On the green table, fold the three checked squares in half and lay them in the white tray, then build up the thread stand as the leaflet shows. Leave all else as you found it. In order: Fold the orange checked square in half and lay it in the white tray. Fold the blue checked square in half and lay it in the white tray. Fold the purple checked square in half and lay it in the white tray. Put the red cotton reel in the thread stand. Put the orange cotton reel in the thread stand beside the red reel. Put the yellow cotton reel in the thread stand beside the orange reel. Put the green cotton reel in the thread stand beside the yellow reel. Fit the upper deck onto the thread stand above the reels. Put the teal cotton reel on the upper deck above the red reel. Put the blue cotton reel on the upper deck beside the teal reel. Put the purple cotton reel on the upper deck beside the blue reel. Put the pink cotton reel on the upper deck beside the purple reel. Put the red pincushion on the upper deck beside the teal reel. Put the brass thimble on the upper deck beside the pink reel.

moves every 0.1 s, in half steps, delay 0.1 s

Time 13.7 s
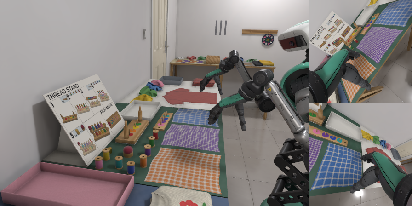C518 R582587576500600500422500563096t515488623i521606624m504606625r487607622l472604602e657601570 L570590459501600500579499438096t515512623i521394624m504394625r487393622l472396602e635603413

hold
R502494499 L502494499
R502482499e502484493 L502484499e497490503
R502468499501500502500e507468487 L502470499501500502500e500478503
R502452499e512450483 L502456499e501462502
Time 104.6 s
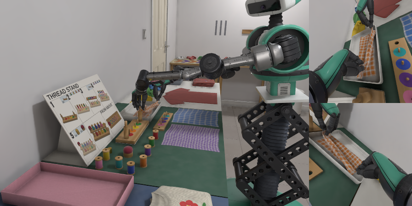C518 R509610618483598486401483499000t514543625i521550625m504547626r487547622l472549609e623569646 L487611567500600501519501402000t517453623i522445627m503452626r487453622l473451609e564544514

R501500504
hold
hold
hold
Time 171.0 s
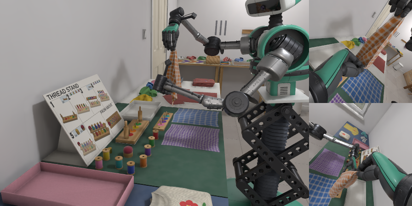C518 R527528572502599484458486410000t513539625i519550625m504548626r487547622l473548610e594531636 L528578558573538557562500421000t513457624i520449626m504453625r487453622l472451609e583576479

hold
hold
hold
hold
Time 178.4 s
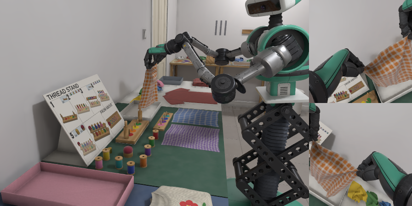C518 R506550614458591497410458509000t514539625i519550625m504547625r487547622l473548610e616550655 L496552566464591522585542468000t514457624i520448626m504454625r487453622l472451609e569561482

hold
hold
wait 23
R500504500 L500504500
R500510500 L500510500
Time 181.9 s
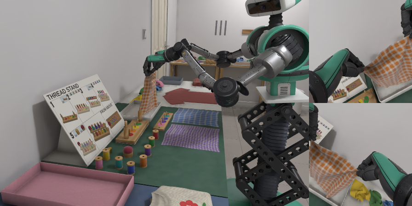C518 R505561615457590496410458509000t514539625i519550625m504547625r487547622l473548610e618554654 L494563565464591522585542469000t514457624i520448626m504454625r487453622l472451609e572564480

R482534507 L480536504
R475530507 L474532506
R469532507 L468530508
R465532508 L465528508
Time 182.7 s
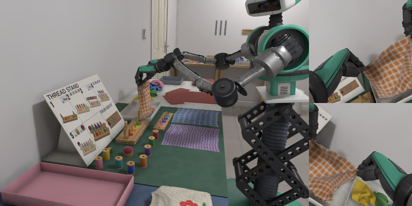C518 R494575617458591496410458509000t514539625i519550625m504547625r487547622l473548610e614556649 L483577568464591521585541469000t514457624i520448626m504454625r487453622l472451609e572566485

R469530507501502504500 L468530508
R468530508501500504500 L468528508503498503500
R468530508 L468528508503498503500
R468528508501500504500 L467528507501500504500
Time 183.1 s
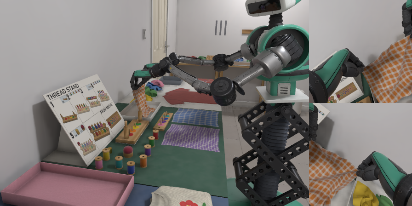C518 R487581619456590497411456509000t514539625i519550625m504547625r487547622l473548610e611558645 L477583570462590522585543469000t514457624i520448626m504454625r487453622l472451609e572565489

R468528508 L468528508501500504500
R468528508499502506500 L467528507501500504500
R468526508499502506500 L468526508502500506500
R469526510499500506500 L467526507
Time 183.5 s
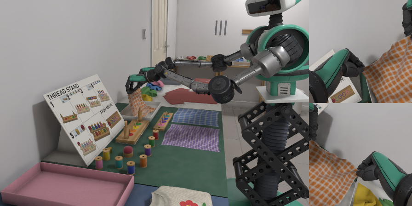C518 R481587621454589497412454509000t514539625i519550625m504547625r487547622l473548610e607558640 L470589571460589523584545469000t514457624i520449626m504454625r487453622l472451609e571564494

R471524508501500504500 L471524508503498503500
R474522506501500504500 L472522507503498503500
R478518505501502504500 L477516506
R481512505 L481514502501500504500
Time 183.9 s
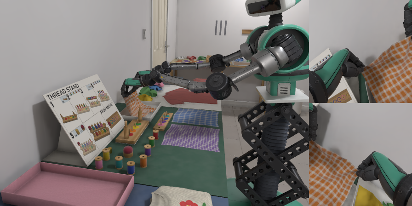C518 R474592622451587497413452509000t514539625i519550625m504547625r487547622l473548610e603558635 L464594573458588524583548470000t514457624i520449626m504454625r487453622l472451609e570562500

R485508504500500503500 L486508501
R490506503 L491508502
R496506501501500502500 L494504502
R498500501
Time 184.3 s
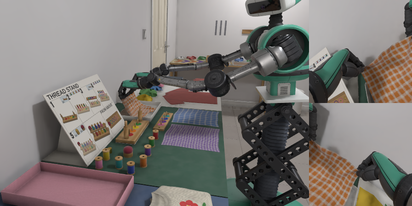C518 R471594623450586497414450509000t514539625i519550625m504547625r487547622l473548610e600556631 L460596574456587524582549471000t514457624i520449626m504454625r487453622l472451609e569560504

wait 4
R500500500
hold
hold
R506494498 L506494498
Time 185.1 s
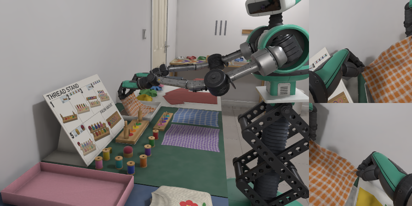C518 R471595623449586497414450509000t514539625i519550625m504547625r487547622l473548610e600556631 L460597574456587524582549471000t514457624i520449626m504454625r487453622l472451609e569560505

R510490497499500498500 L510490497
R517484496 L517484496
R522480495500500497500 L523480494499500498500
R528474493500500497500e522502534 L531472493499500496500e502510462
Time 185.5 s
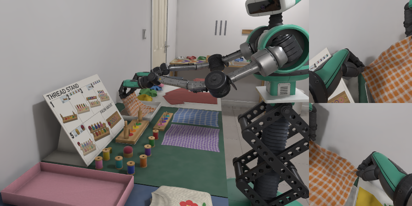C518 R472593623450587497414450510000t514539625i519550625m504547625r487547622l473548610e602557633 L462595573456587524582549471000t514457624i520449626m504454625r487453622l472451609e570562502

R532468492499500496500 L535468492
R536468491501500494500 L535466492499502496500
R536468491501498494500 L536466491
R536466491499498496500 L536466491497502497500
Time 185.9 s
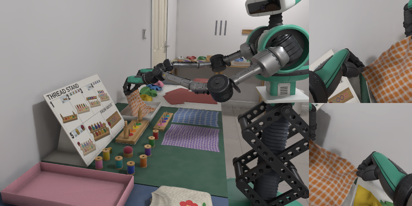C518 R479587621452588497413453510000t514539625i519550625m504547625r487547622l473548610e606558639 L468589572458588524583547470000t514457624i520449626m504454625r487453622l472451609e571564495

R535464492499500496500 L536466491499500496500
R534464491499500496500 L535464492499500496500
R535464492499500496500 L535464492499500496500
R535464492 L535464492
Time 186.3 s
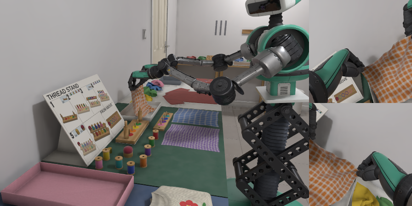C518 R486580620455589497411455510000t514539625i519550625m504547625r487547622l473548610e610557645 L475582570460589523584545470000t514457624i520448626m504454625r487453622l472451609e572565489

R534462491499500496500 L535462492497500497500
R534464491 L535464492
R534462491500498497500 L534464491497500497500
R535466492 L535466489
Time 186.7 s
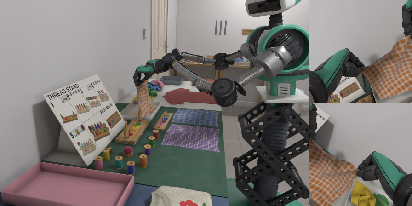C518 R493573618456590497410457510000t514539625i519550625m504547625r487547622l473548610e614556649 L482575568462590522585544469000t514457624i520448626m504454625r487453622l472451609e572566485

R536464491 L536464491
R536466491 L536466491
R535466489 L536468491e499494480
R529470492499500498500 L532472492
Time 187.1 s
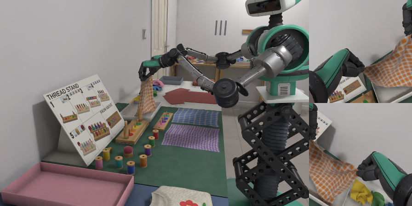C518 R500566616457590497410457509000t514539625i519550625m504547625r487547622l473548610e617555653 L489568566462590522585543469000t514457624i520448626m504454625r487453622l472451609e573566482

R526476494 L526476494
R519482495 L520482496
R515488496e505490509 L515488496
R507492499
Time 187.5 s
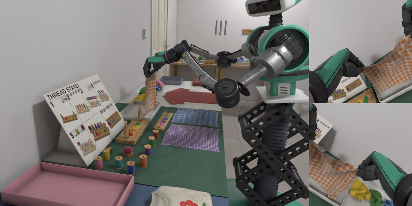C518 R506561615457590496410458509000t514539625i519550625m504547625r487547622l473548610e619554655 L495563565462590522585543469000t514457624i520448626m504454625r487453622l472451609e573565479

R503496500
hold
hold
hold
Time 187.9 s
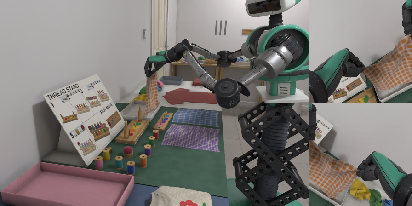C518 R506560615457590496410458509000t514539625i519550625m504547625r487547622l473548610e620553656 L496562565463590522585543469000t514457624i520448626m504454625r487453622l472451609e573565479

hold
hold
hold
hold
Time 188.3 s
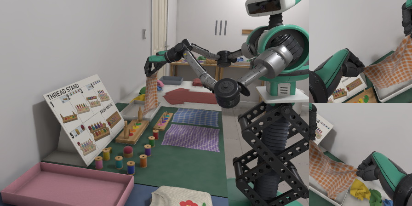C518 R506560615457590496410458509000t514539625i519550625m504547625r487547622l473548610e620553656 L496562565463590522585543469000t514457624i520448626m504454625r487453622l472451609e573565479

hold
hold
hold
R502494499 L502494499
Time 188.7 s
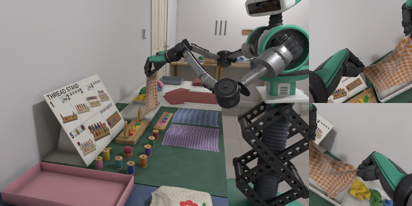C518 R506560615457590496410458509000t514539625i519550625m504547625r487547622l473548610e620553656 L496562565463590522585543469000t514457624i520448626m504454625r487453622l472451609e573565479

R503488500 L502490499500502500500
R501482502 L502484499
R501482502 L502482499
R501480502 L500478497
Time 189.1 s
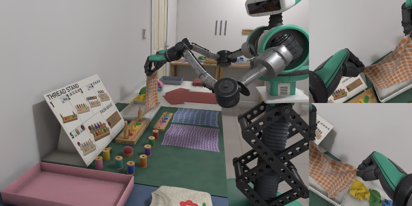C518 R507559615457590496410458509000t514539625i519550625m504547625r487547622l473548610e619552656 L496561565463590522585543468000t514457624i520448626m504454625r487453622l472451609e572564478

R503480500 L500478497
R504482502 L500482497
R503486500 L502486499
L502492499
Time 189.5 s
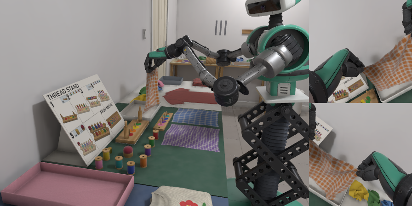C518 R507555615457590496410458509000t514539625i519550625m504547625r487547622l473548610e619551656 L496557564463590522585543468000t514457624i520448626m504454625r487453622l472451609e571563479

R500496500
hold
hold
hold
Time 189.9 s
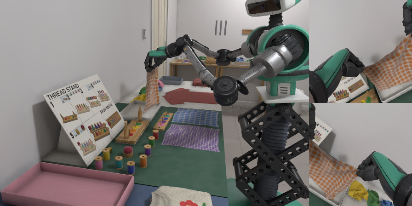C518 R507554615457590496410458509000t514539625i519550625m504547625r487547622l473548610e619551656 L496556564463590522585543468000t514457624i520448626m504454625r487453622l472451609e571562479

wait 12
R504496499 L504496499
R509494498 L507494499
R512494496 L513494497
R515494496503500500500 L516494497
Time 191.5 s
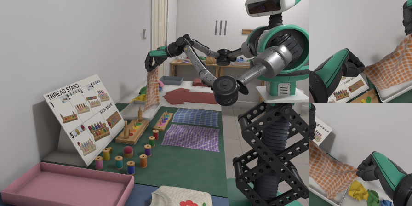C518 R508553615457590496410458509000t514539625i519550625m504547625r487547622l473548610e619551656 L497555564463590522585543468000t514457624i520448626m504454625r487453622l472451609e571562479

R519492495 L520494496
R522492495 L522492495500500497500
R526494491 L526492494
R529494492 L529494494
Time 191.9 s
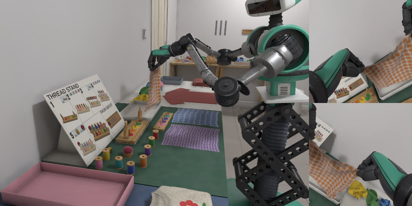C518 R512552614457590497410457509000t514539625i519550625m504547625r487547622l473548610e620551658 L501554563464590522585542469000t514457624i520448626m504454625r487453622l472451609e572563478

R531496490 L533496493
R534496491 L536498491
R540500488 L538500490
R541504490 L541504490
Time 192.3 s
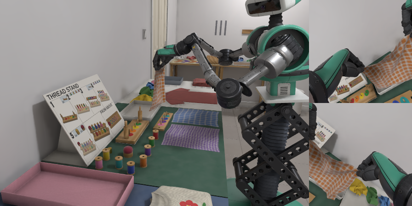C518 R518552612457590497410457509000t514539625i519550625m504547625r487547622l473548610e624551659 L508554562464590522585542469000t514457624i520448626m504454625r487453622l472451609e573564475

R536508491 L536508491
R528514493 L528514493
R515522496 L513522497
R500532500e508504501 L498532501e510506490
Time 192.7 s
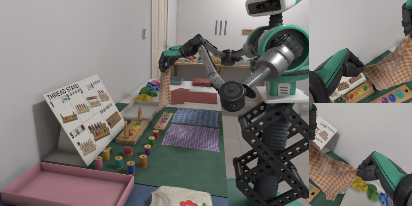C518 R525554610457590497410457509000t514539625i519550625m504547625r487547622l473548610e628551662 L514556560464590522585542469000t514457624i520448626m504454625r487453622l472451609e576566472

R487532503e502504499 L487530503
R481522505 L481524505
R475514505 L475514507
R468508508 L469508510
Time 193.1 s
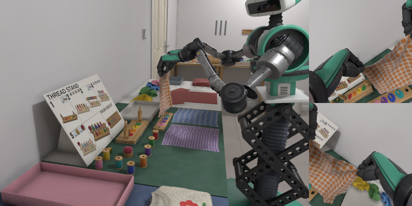C518 R523559611457590497410458509000t514539625i519550625m504547625r487547622l473548610e629553661 L512561561464591522585542469000t514457624i520448626m504454625r487453622l472451609e577567471

R462506510 L464504509
R460506512 L461506509
R462506510 L461504509
R464506509 L464506509
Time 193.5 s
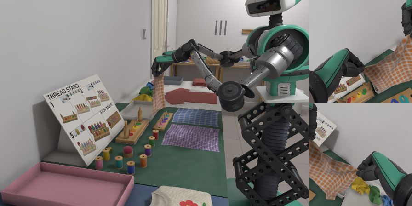C518 R515561613458590497410458509000t514539625i519550625m504547625r487547622l473548610e625553659 L504563563464591522585541468000t514457624i520448626m504454625r487453622l472451609e576567474

R464506509 L464506509
R465506508500502500500 L464506509
R465506508 L465506508
R465506508 L466506509
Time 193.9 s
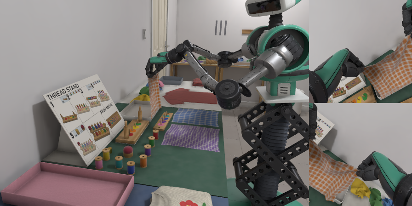C518 R508562614458591497410458509000t514539625i519550625m504547625r487547622l473548610e621554656 L497564565464591522585541468000t514457624i520448626m504454625r487453622l472451609e574566478

R465506511 L465506508
R466508509 L465506508
R466508509 L466508509
R466508509 L466508509
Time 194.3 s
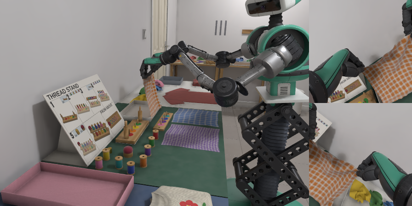C518 R501563616458591497410458510000t514539625i519550625m504547625r487547622l473548610e617554653 L491566566464591522585541468000t514457624i520448626m504454625r487453622l472451609e572564481

R468508508 L468510508
R472510507 L472510507e492490512
R475510505 L474508506e492490509
R479508506e489494493 L478506505
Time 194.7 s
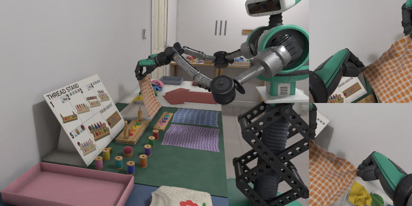C518 R494566618458591497410458510000t514539625i519550625m504547625r487547622l473548610e613554650 L483568568464591522585541468000t514457624i520448626m504454625r487453622l472451609e570563485

R481506505e491494495 L483508504
R484504505e492496494 L485506504
R488506502e495500494 L487504503
R491502502 L491502502
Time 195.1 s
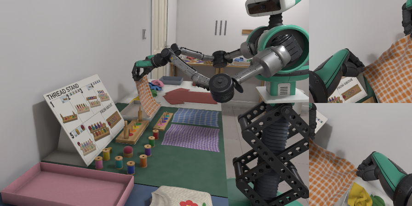C518 R490567619458591497410458510000t514539625i519550625m504547625r487547622l473548610e611553649 L480569569464591522585541468000t514457624i520448626m504454625r487453622l472451609e569562487

R496502501 L496502501
hold
hold
hold
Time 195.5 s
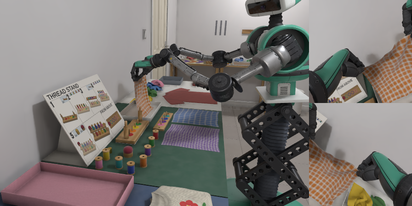C518 R490568619458591497410458510000t514539625i519550625m504547625r487547622l473548610e610553648 L479570569464591522585542468000t514457624i520448626m504454625r487453622l472451609e569561487

hold
hold
hold
hold
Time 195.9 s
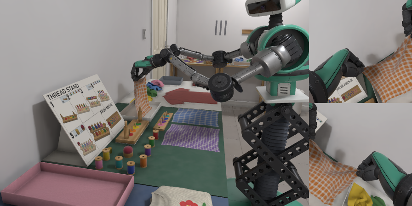C518 R490568619458591497410458510000t514539625i519550625m504547625r487547622l473548610e610553648 L479570569464591522585542468000t514457624i520448626m504454625r487453622l472451609e569561487

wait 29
R500502500 L500502500
R497504500 L497504500
R494508499 L494508499
R494510499500500503500 L494510499501498502500
R493512501 L493512501
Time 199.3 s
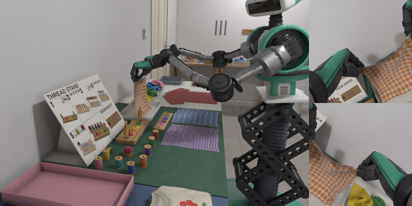C518 R489569619458591497410458510000t514539625i519550625m504547625r487547622l473548610e610553647 L478571569464591522585542468000t514457624i520448626m504454625r487453622l472451609e569561488

R492514499 L492514499
R490516500 L489514499500500503500
R487520500 L487518500
R486522501500498503500 L486520501
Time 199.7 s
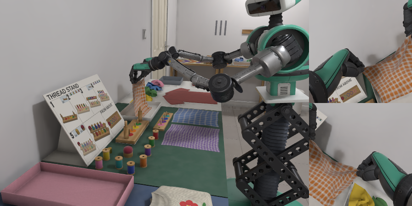C518 R487571619457590497410457510000t514539625i519550625m504547625r487547622l473548610e609554646 L476574569463590522585543469000t514457624i520448626m504454625r487453622l472451609e569562488

R484522500 L483522501501500502500
R484524503500500503500 L483522501
R483524501 L483524501500500503500
R480526501500500503500 L480524501501500504500
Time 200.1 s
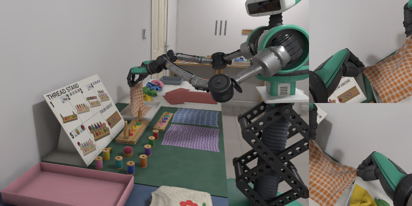C518 R484576619456590497411456509000t514539625i519550625m504547625r487547622l473548610e608555644 L473578569462590523585544469000t514457624i520448626m504454625r487453622l472451609e570562490

R480524501501500504500 L478524502
R478522502 L478524502
R480524504500502503500 L478522502500498503500
R480522504500502503500 L480524501501498504500
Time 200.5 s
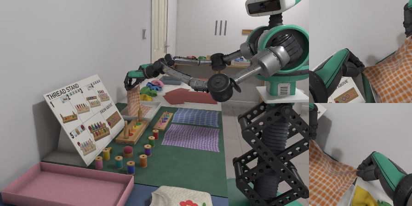C518 R480581620454589497411454509000t514539625i519550625m504547625r487547622l473548610e606556640 L469583570461589523584545469000t514457624i520448626m504454625r487453622l472451609e569562493

R481524502501500504500 L480526501
R478524502501500504500 L478526502503500503500
R478526502501500504500 L478526505503500503500
R477528503 L477526503501500504500
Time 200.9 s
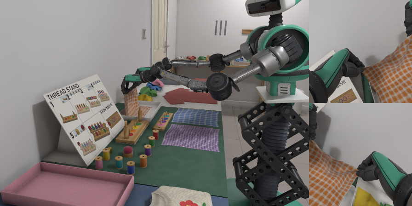C518 R475586620452588497412453509000t514539625i519550625m504547625r487547622l473548610e603557636 L464588570459588523583547470000t514457624i520448626m504454625r487453622l472451609e569562496

R478528505501500504500 L478526502501500504500
R483526504 L481524502
R488524502501502504500 L488524502503498503500
R502520499499502506500 L500520500502498506500
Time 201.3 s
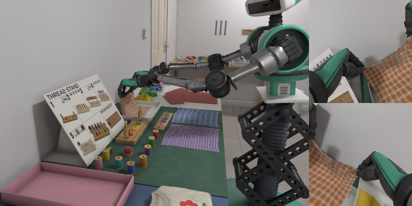C518 R471592621450587497413451509000t514539625i519550625m504547625r487547622l473548610e600556631 L460594571457587524582549471000t514457624i520449626m504454625r487453622l472451609e569560501

R516518495501500507500 L515520496502500506500
R528516493501500507500 L528516493503500507500
R534514491501500507500 L535514492503500507500
R535514492501500507500 L535512489503498507500
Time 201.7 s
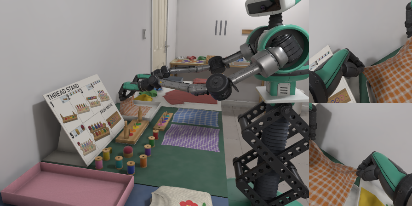C518 R473596620447585498416447509000t514539625i519550625m504547625r487547622l473548610e603561631 L462598570453585525580553472000t514457624i520449626m504455624r487453622l472451609e571565500

R533510493501500507500e535532515 L532512492502500506500e524532473
R532510492499500506500 L531510490501500504500e523528474
R531510493499500506500 L531512493501500504500e524526478
R531514490499500506500 L531512493502500506500
